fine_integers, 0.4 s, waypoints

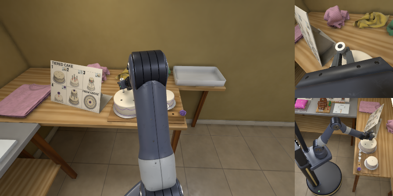R 660 -238 182, 83 -3 -56, -4 -100 0, 15. Base. Camera 5 99 693, 57 -48 -66, -64 -77 0
65985,-23770,18171,27532,-533,14704,1526,0,0,0

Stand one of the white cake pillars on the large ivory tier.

66011,-23781,15643,27523,-548,14766,902,-9,11,1
